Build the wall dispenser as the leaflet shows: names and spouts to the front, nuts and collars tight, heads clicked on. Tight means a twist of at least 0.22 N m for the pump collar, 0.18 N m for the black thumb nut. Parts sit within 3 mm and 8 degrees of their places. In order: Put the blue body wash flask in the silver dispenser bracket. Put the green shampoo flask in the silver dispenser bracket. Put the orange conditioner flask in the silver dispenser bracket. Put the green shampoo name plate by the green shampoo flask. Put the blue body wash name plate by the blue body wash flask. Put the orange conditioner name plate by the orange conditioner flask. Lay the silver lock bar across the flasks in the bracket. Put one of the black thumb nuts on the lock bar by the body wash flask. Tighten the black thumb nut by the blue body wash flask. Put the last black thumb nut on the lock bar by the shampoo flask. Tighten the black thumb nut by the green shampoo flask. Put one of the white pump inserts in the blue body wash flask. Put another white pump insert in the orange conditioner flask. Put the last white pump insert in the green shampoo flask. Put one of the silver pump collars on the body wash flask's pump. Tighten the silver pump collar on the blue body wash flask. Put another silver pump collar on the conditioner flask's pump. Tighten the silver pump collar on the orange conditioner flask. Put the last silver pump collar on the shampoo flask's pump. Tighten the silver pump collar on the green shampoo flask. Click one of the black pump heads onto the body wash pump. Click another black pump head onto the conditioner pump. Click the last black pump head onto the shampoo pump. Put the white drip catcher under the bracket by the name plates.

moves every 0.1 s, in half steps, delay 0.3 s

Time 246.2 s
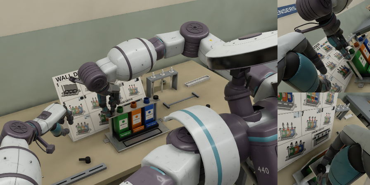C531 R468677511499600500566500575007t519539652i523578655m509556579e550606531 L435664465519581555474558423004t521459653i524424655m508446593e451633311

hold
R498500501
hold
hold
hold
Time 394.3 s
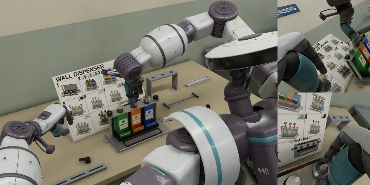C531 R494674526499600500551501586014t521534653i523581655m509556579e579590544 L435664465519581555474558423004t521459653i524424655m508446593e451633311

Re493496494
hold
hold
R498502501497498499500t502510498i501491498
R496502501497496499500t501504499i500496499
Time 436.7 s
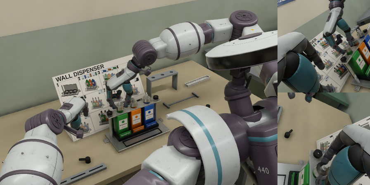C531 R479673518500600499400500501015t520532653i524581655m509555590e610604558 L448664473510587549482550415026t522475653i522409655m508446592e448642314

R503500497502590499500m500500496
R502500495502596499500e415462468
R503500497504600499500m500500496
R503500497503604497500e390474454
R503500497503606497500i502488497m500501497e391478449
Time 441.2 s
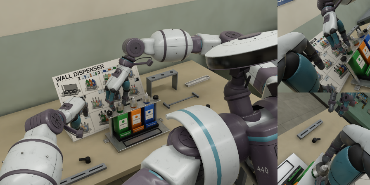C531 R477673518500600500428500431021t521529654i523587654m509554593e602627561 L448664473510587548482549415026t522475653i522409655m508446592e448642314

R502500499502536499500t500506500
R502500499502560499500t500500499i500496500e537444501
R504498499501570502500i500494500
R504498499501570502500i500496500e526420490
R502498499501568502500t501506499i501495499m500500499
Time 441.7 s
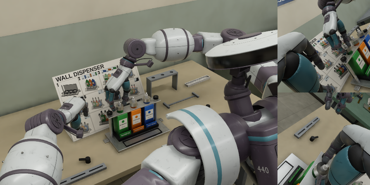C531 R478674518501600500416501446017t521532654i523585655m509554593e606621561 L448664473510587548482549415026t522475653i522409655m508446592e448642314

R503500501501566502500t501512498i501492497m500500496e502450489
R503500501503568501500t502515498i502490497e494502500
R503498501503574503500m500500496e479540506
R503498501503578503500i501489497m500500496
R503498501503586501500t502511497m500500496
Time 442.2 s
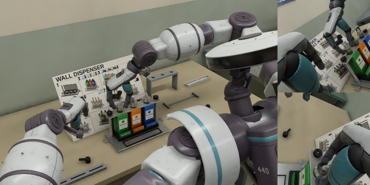C531 R479674518501600499400501506014t520534653i523582655m509554590e609608559 L448664473510587549482550415026t522475653i522409655m508446592e448642314

R502498499502594499500i501488497m500500496
R503500497502598499500e411466468
R504500499504602499500m500500496
R503500497503604497500e392470451
R502500495503604497500t500511497m500500497e395444437
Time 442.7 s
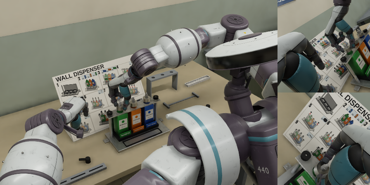C531 R480674518500600498434501575013t522535653i523583655m509554584e594607556 L448664473510587548482549415026t522475653i522409655m508446592e448642314

R501500497505604496500m500501498e402442433
R501500497502604495500e407478441
R501500497500604496500
R499500498500598496500e437526468
R499500498500564496500
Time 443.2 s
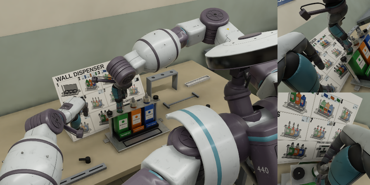C531 R480674518499600500525501597014t522534653i523582655m509555580e569598542 L448664473510587548482549415026t522475653i522409655m508446592e448642314

R501500497501524497500
R502498499502504499500
hold
R502500499500500500500
hold
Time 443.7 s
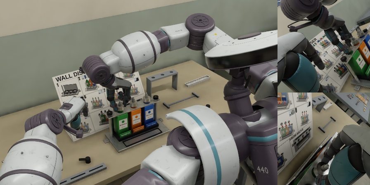C531 R479674517500600500574500567014t521534653i523582655m509555579e560602537 L448664473510587548482549415026t522475653i522409655m508446592e448642314

hold
hold
R502500499500496500500t500510498i501491498m500500499
R502500499500492500500t500505499i500496499
R502500499500490500500t500499500i500501500m500500501
R502500499500484500500m500500501
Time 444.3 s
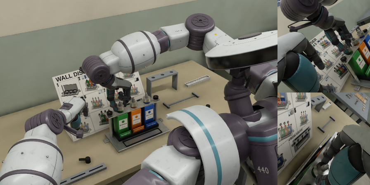C531 R479674517500600500575500566014t521534653i523582655m509555579e560602537 L448664473510587548482549415026t522475653i522409655m508446592e448642314

R502500499500452500500i500501500e525480510
R503500501500416500500t499500500i500501500
R503498503501398502500t500498500i500502500e568472532
R503498503499394503500t500498500
R501498502499394503500e594490545
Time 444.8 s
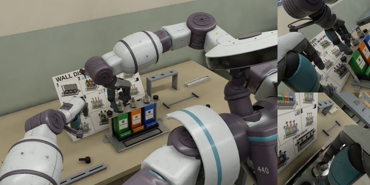C531 R480674517501600500554499584017t522532653i523584655m509555580e565599540 L448664473510587548482550415026t522475653i522409655m508446592e448642314

R499500503498394501500i500501500m500499506
R499500503499394503500i499501500m500500507e606514547
R499500503499394503500m500499507
R499498503497398503500m500500506e602538543
R497498503497402503500m500499504e591526532
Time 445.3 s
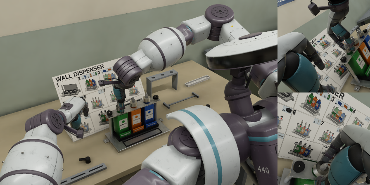C531 R480674518502600501461500592020t521530653i523586655m509555583e588597551 L448664473510587549482550415026t522475653i522409655m508446592e448642314

R497498503497412503500t500499500m500500503e572520522
R498498501497422503500m500500502
R498500501496428501500m500500502
R496498501496430501500e520542514
R496498501496430501500
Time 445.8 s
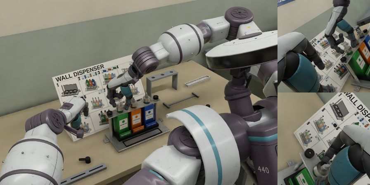C531 R479674518501600501404501529020t521530653i522586655m509554591e607604558 L448664473510587549482550415026t522475653i522409655m508446592e448642314

R496500501498430501500m499501501
R496500501498430501500
R496500501496428501500
R497500499496428501500e464566501
R497500499498450501500
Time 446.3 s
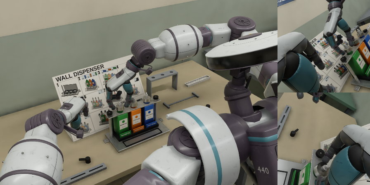C531 R478674518501600501406501466021t521529653i522586655m508554592e608618561 L448664473510587548482549415026t522475653i522409655m508446592e448642314

hold
R500500500500496500500
hold
Ri500499500
R498500501500502500500t500504500i501495500
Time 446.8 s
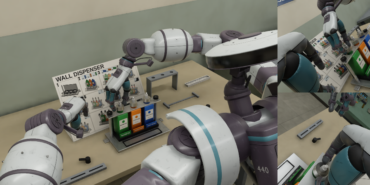C531 R478674518500600500428500431021t521529653i522587655m508555593e602627561 L448664473510587548482549415026t522475653i522409655m508446592e448642314

R498500501500508500500
R501500502500530500500i500495500
R503502501500556500500t500499500i500499500e532448501
R504500500502570499500t501503500i500496499m500500499
R504498499503570501500t501508499i501492498m501500496
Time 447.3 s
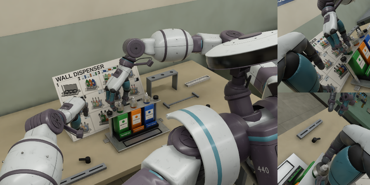C531 R477674518500600500424500435017t521532653i523583655m508555593e604626561 L448664473510587548482549415026t522475653i522409655m508446592e448642314

R502498499501568502500t501512498i501489497e519424488
R503498501501566502500m500500496e506440487
R503498501503568501500t502512497i502488497m500500496e492492497
R503498501503572503500m500500496e486540508
R503498501503576503500m500500496e468528501
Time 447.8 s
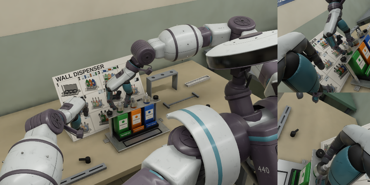C531 R479674518501600499400501491015t520533653i523581655m509555589e609607559 L448664473510587548482550415026t522475653i522409655m508446592e448642314

R503498501503584501500t503511498m500500496
R503498497502592499500
R503498497502598499500m500500496e413464469
R503498497504602499500
R503498497503604497500e390470452
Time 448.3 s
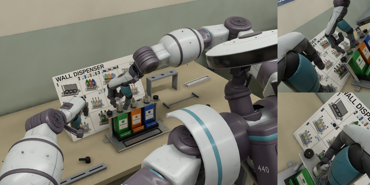C531 R479675518500600498419501558014t521534653i524582655m509555583e599610558 L448664473510587548482549415026t522475653i522409655m508446592e448641314

R502500495503606497500m500501498e394444440
R500500496505606496500e399434431
R500498496504604494500e406468439
R499498498502604495500
R497500499500604496500e429528465
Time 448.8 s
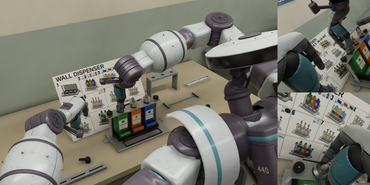C531 R480675518498600499511501599015t522533653i524581655m509556578e574599545 L448664473510587548482549415026t522475653i522409655m508446592e448642314

R499500498500574496500
R499498498501532497500
hold
hold
hold
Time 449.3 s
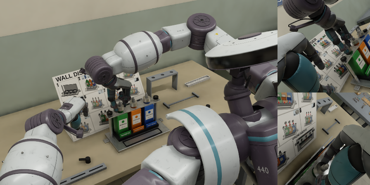C531 R480674518500600500573501568015t521533653i524581655m509556578e561603538 L448664473510587548482549415026t522475653i522409655m508446592e448642314

hold
R500500500499498498500t502508498i501493498
R500500500499496498500t500502500i500498500
R500500500500494500500t500499500i500501500
R502500499500486500500e506486500
R503500501500452500500t500499500i500501500
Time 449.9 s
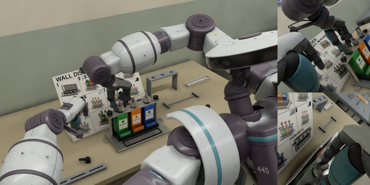C531 R480674517500600500573500569016t521533653i523582655m509556578e560603538 L448664473510587548482549415026t522475653i522409655m508446592e448642314

R503498501501416502500t500499500
R503498503501400502500t500497500i500503500e568474532
R503500503501396502500
R501500502499396503500t500498500m500500501e591488542
R501500502499396503500i499501500m500499506
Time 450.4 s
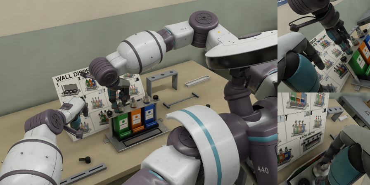C531 R480674518501600500527500596019t521530653i523584655m509556578e569598542 L448664473510587549482550415026t522475653i522409655m508446592e448642314

R500500504499396503500t500501500m500499507e607516549
R500500504496396501500m500500507
R499498503496400501500m500500507e602536543
R497500503497404503500m500500503e589528530
R496500501497412503500m500500503e570518521
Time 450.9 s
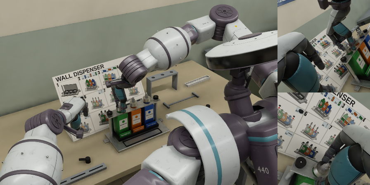C531 R480674518502600501436501577021t521529653i522586655m509555585e593599553 L448664473510587549482550415026t522475653i522409655m508446592e448642313

R498500501496422501500m500500503
R498500501496430501500m500499504
R497502503496432501500m500500502
R497500503496432501500m500500501
R496500501496432500500
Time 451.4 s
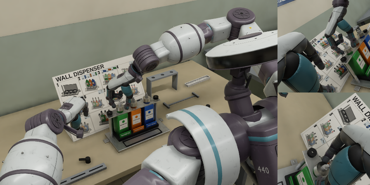C531 R479674518501600502401501516021t521529653i522586655m509555591e608606559 L448664473510587549482550415026t522475653i522409655m508446592e448642314

R496500500496430500500
R497500499496428500500e470572505
R498502501496430500500
R497500499497452499500
R497500499497480499500
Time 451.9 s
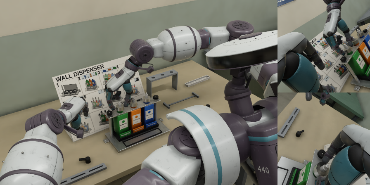C531 R478674518500600501411501454020t521529653i522586655m509554592e606623562 L448664473510587548482549415026t522475653i522409655m508446592e448642314

hold
hold
R501500502500504500500t500502500i500498500
R501500502500512500500t500505500i500495500e513482501
R502500499502536499500t500506500i500494500
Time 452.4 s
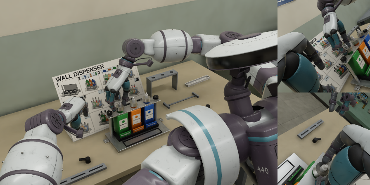C531 R477674518500600500428500431020t521529653i522586655m509554592e602629561 L448664473510587548482549415026t522475653i522409655m508446592e448642314

R504500499502560499500t500505500i501494500
R504500499500570500500t501503499i501497499e535428497
R504500499501570502500t502507498i501493498m500500498
R502500499503568501500t503511497i501489497m500499496
R502500499501568502500t503512497i501489497e505450490
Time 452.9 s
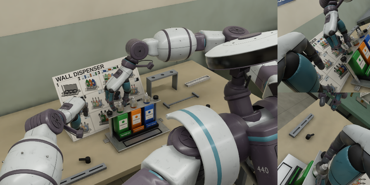C531 R478674518501600500410501457015t520533654i523582655m509554592e608617561 L448664473510587548482550415026t522475653i522409655m508446592e448642314

R504498499501570502500i502488497m500500496e494506500
R504498500503574501500m500500496e479542506
R503498501503578501500m500500496
R503498497503584501500m500500496
R502498495503592501500
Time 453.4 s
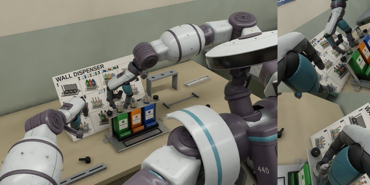C531 R479675518501600499402501519013t520535653i523582655m509554587e608612560 L448664473510587548482550415026t522475653i522409655m508446592e448642314

R502498495504600499500m500500496e406466467
R500498496503604497500
R500498496503604497500e392472453
R500500496503604497500t503511498m500501498e395442437
R500500496505606496500e399440431
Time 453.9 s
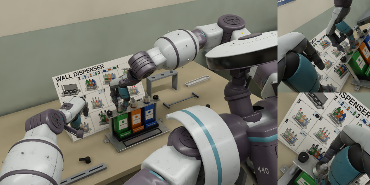C531 R480675518500600498449501586013t521534653i523582655m509554581e588607554 L448664473510587548482549415026t522475653i522409655m508446592e448642314

R499498496503606497500e407476441
R497500497502606495500
R497500499500600496500e431528466
R497500499500566496500
hold
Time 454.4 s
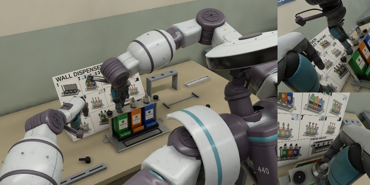C531 R480675517499600499543501590014t521534653i523581655m509555579e565601540 L448664472510587548482549415026t522475653i522409655m508446592e448642314

hold
hold
Rt503510498i501492498m500501500
R501500502500496500500t501504499i500497499e499490496
R501500502500494500500t500499500i500501500m500499500
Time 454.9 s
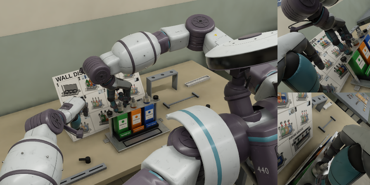C531 R480675517500600500574500567014t521534653i523581655m509555579e560603538 L448664473510587548482549415026t522475653i522409655m508446592e448642314

R501500502500484500500m500499500
R501500502500448500500t500499500i500501500
R503500503500410500500i500501500e554470524
R505500502501390502500t500498500i500502500
R504498500499386503500t500497500i500503500e592480544
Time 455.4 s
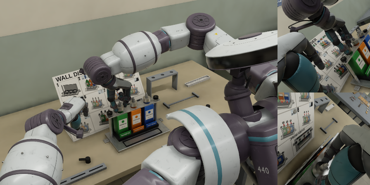C531 R480675517501600500566500575016t521532653i523583655m509555579e563601539 L448664473510587548482550415026t522475653i522409655m508446592e448642314

R501498502499386503500t500497500i500502500
R499500503499386503500m500500501e609508551
R499502503496390501500m500500505
R499498503496394501500t501500500m500499507e607532545
R499498503497404503500
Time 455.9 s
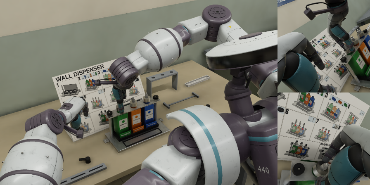C531 R480675518502600501471500596021t521529653i523586655m509555579e585597549 L448664473510587549482550415026t522475653i522409655m508446592e448642313

R496498501497414503500e576526527
R496500501496420501500e560516518
R496498501496426501500
R498500501494430502500m500500503
R498502501494432502500t500501500i500501500m500501505
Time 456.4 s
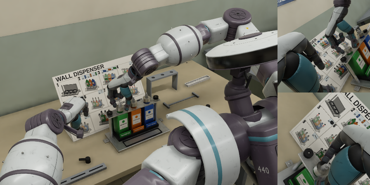C531 R479675518502600502407501537021t521529653i523586655m509554586e606603557 L448664473510587549482550415026t522475653i522409655m508446592e448642314

R498500501496432501500i499501500m499501505
R496500500496432500500m499501504e489564511
R496500500496432500500
R497500499496438500500
R500500500497464499500
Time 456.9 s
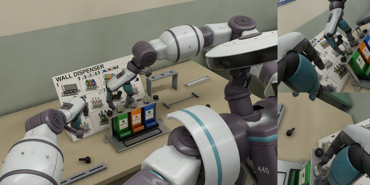C531 R479674518500600502404501473021t522529653i523587655m509554591e609616561 L448664473510587548482549415026t522475653i522409655m508446592e448642314

R499500498497488499500
R499500498
hold
Rt500502500i500498500
R498500501500504500500t500505500i501495500e502488499
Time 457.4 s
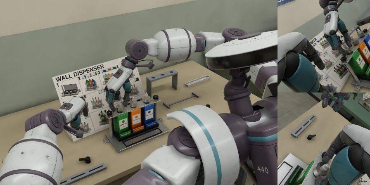C531 R478674518500600500419500442021t522529653i522587655m508554592e605625562 L448664473510587548482549415026t522475653i522409655m508446592e448642314

R498500501500514500500
R500500500500536500500t499500500i501495500
R502500499503556501500i500495500
R504500499503566501500t501503499i500498499e524420491
R502498499501566502500t501509498i500494498m500500498
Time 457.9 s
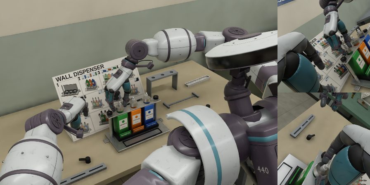C531 R478675518501600500414500448016t522532654i523583655m508555592e607621561 L448664473510587548482549415026t522475653i522409655m508446592e448642314

R502498499501566502500t502514497i501491497m501500496e502448489
R502500499501566502500i501490497e493498498
R503498501503570501500i501490498m500500496e483510500
R502498499503576501500t503512498m500500496
R503498497503582501500m500500496e448466481
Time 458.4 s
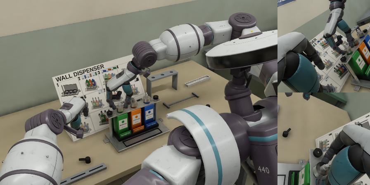C531 R479675518501600499400501505015t520533653i523581654m509555590e609608560 L448664473510587548482550415026t522475653i522409655m508446592e448642314

R502500495502590499500m500500496
R502500495502596499500e410464466
R500500496504600499500m500500496e396468458
R500500496503594497500e403474458
R501500497503558497500m500500497
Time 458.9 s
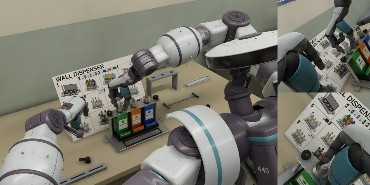C531 R480675518500600498431501572014t521534653i523582655m509555584e595603555 L448664473510587548482549415026t522475653i522409655m508446592e448642314

hold
hold
Rt503509498i501491498m500501499
Rt502505499i501495499
R499500498502498499500t500502500i500498500m500500499
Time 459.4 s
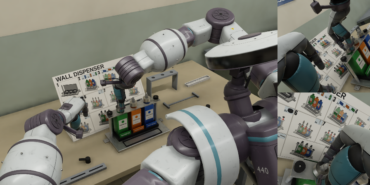C531 R480675518500600500477500597014t521534653i523582655m509555580e582600549 L448664473510587548482549415026t522475653i522409655m508446592e448642314

R500500500500496500500t499500500i500501500m500499501
R500500500500494500500m500499501
R500496500500492500500t500499500
R498478501500482500500i500501500
R498458501500474500500t500497500i500503500
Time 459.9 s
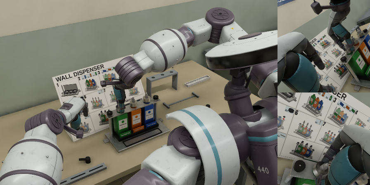C531 R480675518500600500475500597016t521533653i523583655m509555579e582600549 L448664473510587548482550415026t522475653i522409655m508446592e448642314

R501446502500470500500t500496500
R501448502500472500500t500497500m500499506e539478507
R501468502498482501500t501499500m500499508e524484502
Rm500499509
R498500501m500501507
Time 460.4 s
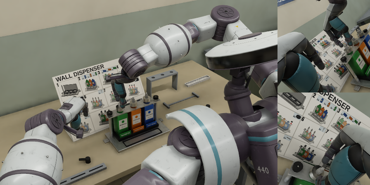C531 R480665518500600501454499589021t520529653i523586655m509554581e590596551 L448664473510587549482550415026t522475653i522409655m508446592e448642314

hold
Rm500500502
Rt500496501i500507501m499499505
Rt500483502i502517502m498505527
Rt500468501i506531501m498534553
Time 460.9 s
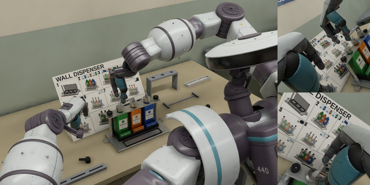C531 R480663518500600500451500587021t521529653i523587655m509554591e591595551 L448664473510587548482550415026t522475653i522409655m508446592e448642314

Rt500464498i506533498m499559553
Rt500474496i508523497m502568533
Ri506512497m502540509
Rm502522501
hold
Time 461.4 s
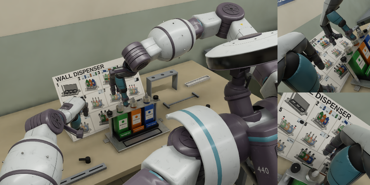C531 R480663518500600500451500587095t521494654i529623656m507597651e591595551 L448664473510587548482549415026t522475653i522409655m508446592e448642314

R500500500500496500500t500502500i501499500m500497500
R499500498500478500500t500505501i500496500m500490499
R500500496500458500500t500508502i500493500m500489500
R501500497500448500500t500510501i500494499m500491500e546520521
R500502500500446500500t500511500m500490500
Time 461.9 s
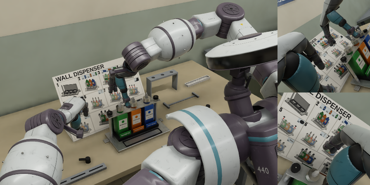C531 R479663518500600500449500586116t521488652i533624655m509625655e593596552 L448664473510587548482550415026t522475653i522409655m508446592e448642314

R499500503498446501500t500510500i500495499m500489500
R499502503498444501500t500509499i500493499m500489500
R499500503498444501500t500510500i500491500m500489500e541530517
R499500503498446501500t500511500i500490500m500489500
R499498503498446501500t500511500i500489500m500489500
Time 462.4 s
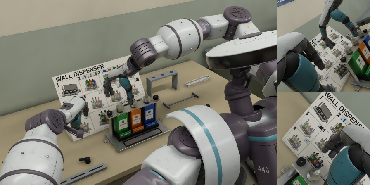C531 R479663517501600501415500552088t521503653i533614655m509608654e604603557 L448664473510587549482550415026t522475653i522409655m508446592e448642314

R501500502498444501500t500510500i500489500m500489500
R499502503498444501500t500510500i500489500m500495500
R499502503497446499500t500509500i500489500m500495500e505540507
R498500501497446499500t500509500i500495500m500496500
R497502499496446501500t500503500i500495500m500497500
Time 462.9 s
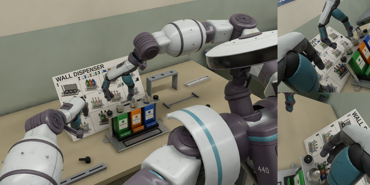C531 R479663518500600501400500503055t521519653i533597655m509591654e610613561 L448664473510587548482550415026t522475653i522409655m508446592e448642314

R498516501498458501500t500503500
R499530503497470499500m500498500
R500536500497476499500t501507499i500496499m500496499e490532502
R500536500500478500500t501500500i500499500m500499500
R499534498500478500500t500499500m500502500
